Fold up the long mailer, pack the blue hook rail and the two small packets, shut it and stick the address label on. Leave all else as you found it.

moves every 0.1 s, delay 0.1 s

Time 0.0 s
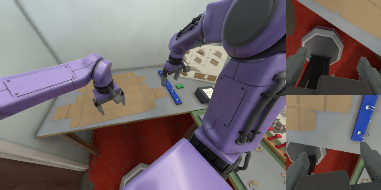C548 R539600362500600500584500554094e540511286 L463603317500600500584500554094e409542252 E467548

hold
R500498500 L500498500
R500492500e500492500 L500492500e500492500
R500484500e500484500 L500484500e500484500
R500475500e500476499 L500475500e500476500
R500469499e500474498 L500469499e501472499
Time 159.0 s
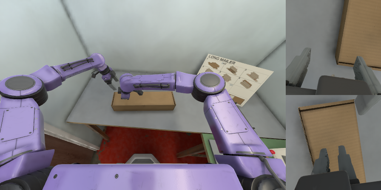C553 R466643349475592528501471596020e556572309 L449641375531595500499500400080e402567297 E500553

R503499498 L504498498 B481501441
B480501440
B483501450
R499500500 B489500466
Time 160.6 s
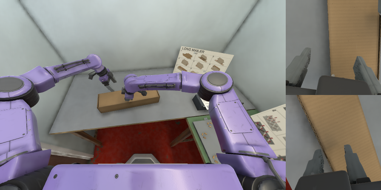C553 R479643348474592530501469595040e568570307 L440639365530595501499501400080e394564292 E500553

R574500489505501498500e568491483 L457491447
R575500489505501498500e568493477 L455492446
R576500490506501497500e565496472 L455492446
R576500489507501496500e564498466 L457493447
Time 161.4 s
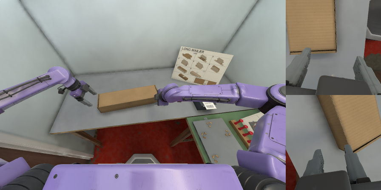C553 R528642340479588543500456590040e613569285 L416635336531595501499501400080e368569259 E500553

R576500489507501496500e550516432
R576500488507501496500e543522425
R575501488507501496500e536525420
R575501487508501497500e526528415
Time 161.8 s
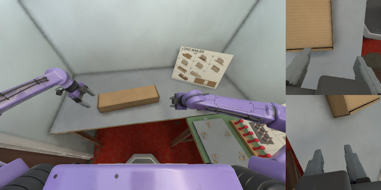C553 R557642336483584552499447585040e628575259 L416634335531595500499501400080e368569258 E500553

R575502488508501497500
R576502488508501497500
R576504488508501496500
R575504488509501496500
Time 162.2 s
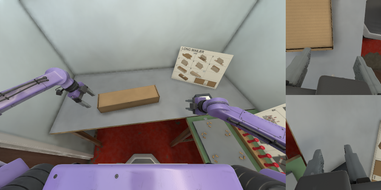C553 R580643332486579559498440580040e632585229 L416635335531595500499501400080e368569258 E500553

R575506489509501496500
R575508490510501496500
R575511492511501495500
R572514494512502495500
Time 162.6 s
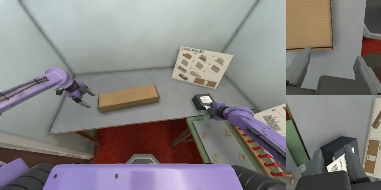C553 R606646328490572568496431572040e627591210 L416635335531595500499501400080e368569258 E500553

R560516497509501496500
R545517500
R525511501502500499500
R511506501
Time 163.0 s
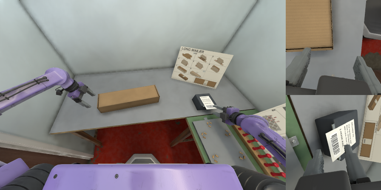C553 R623651328493567574494426567040e625591206 L416634335531595500499501400080e368569258 E500553

hold
hold
hold
hold
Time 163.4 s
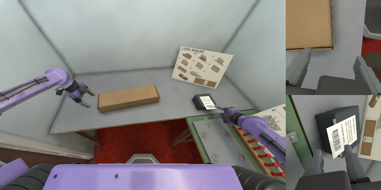C553 R624651327493567574494426567040e625591206 L416635335531595500499501400080e368569258 E500553

hold
R500500501
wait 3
R499509504
R499517510
R498520520
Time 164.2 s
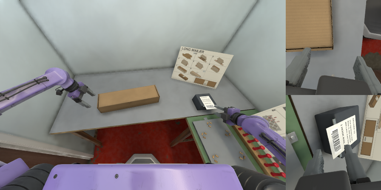C553 R624654329493567574494426567040e626591209 L416634335531595500499501400080e368569258 E500553

R498517526500501499500
R498510527
R498504522
R499499513500500500500
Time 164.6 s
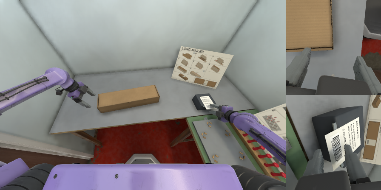C553 R623658337494567574494426567040e630590219 L416635335531595500499501400080e368569258 E500553

R499497504500500500496
R501496498
R501494496500500500490
R501493495
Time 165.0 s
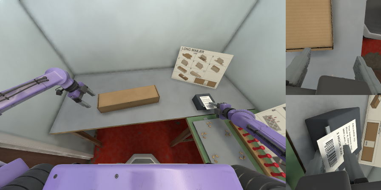C553 R623658338494567574494426567027e630590219 L416635335531595500499501400080e368569258 E500553

R500492496500500500487
R500493496
R500494495
hold
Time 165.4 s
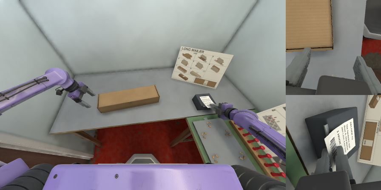C553 R623655337494567574494426567013e629590217 L416635335531595500499501400080e368569258 E500553

hold
hold
R500500500500500501487
hold
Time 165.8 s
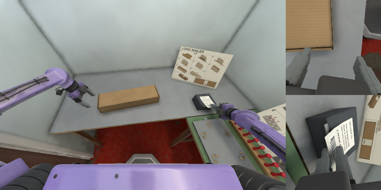C553 R623654336494567574494426567013e629590216 L416635335531595500499501400080e368569258 E500553

R500500500
L500500499
hold
R500500499
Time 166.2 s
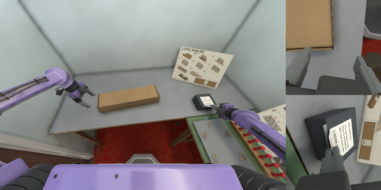C553 R623654337493567574494425566000e629590216 L416635335531595500499501400080e368569258 E500553

R500499501
R500492503
R500483505
R499471509
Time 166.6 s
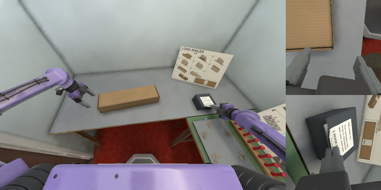C553 R623653337493567574494426567000e629590216 L416635335531595500499501400080e368569258 E500553

R499463512
R498455514
R498451514
R498453511
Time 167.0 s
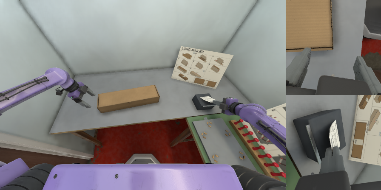C553 R623640341493567574494426567000e629589217 L416635335531595500499501400080e368569258 E500553

R499460508
R500475504
R501487502
hold
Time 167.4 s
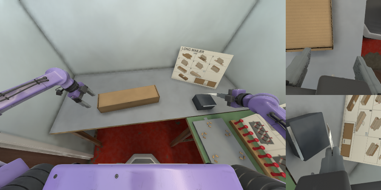C553 R622627343493567574494426567000e630588219 L416635335531595500499501400080e368569258 E500553

hold
hold
R480496502
R460491504
